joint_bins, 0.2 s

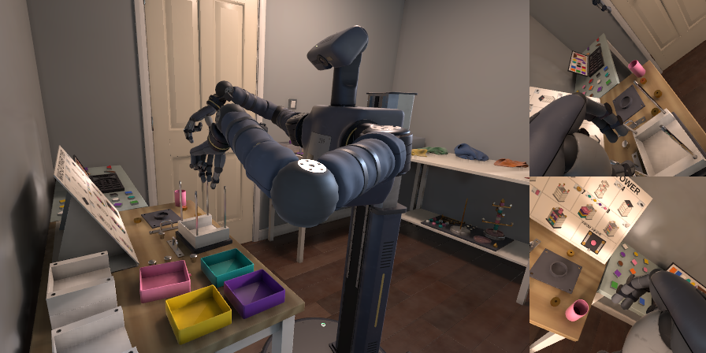R joints 68 99 -45 117 96 -72 12, 420 -431 268, 0 0 -100, 99 17 0, 59, tips 15 10 124, 24 84 125, 6 84 125, -10 40 66, -21 39 60. L joints 84 36 -72 121 80 -60 15, 431 -21 211, 9 -14 -99, -32 93 -16, 29, tips 14 -25 124, 24 -69 125, 6 -69 125, -10 -41 66, -21 -39 59. Torso joints 630. Base. Camera 517 763 437, -29 -92 -26, -96 29 3

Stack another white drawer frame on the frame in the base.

128 129 128 128 128 129 127 158 128 128 128 128 128 128 128 128 128 128 128 128 128 128 128 124 139 133 110 148 129 94 82 128 128 128 128 128 128 128 128 128 128 128 128 128 128 128 128 128 128 128
